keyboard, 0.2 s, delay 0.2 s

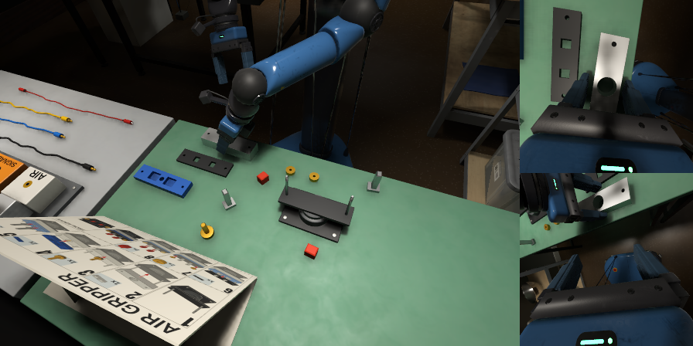R -105 449 677, 9 87 -48, -82 34 46, 94. L -135 552 535, -38 91 19, 47 1 89, 61. Base. Camera 1433, -7 80 60, 100 8 0

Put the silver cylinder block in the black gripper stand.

L> x25
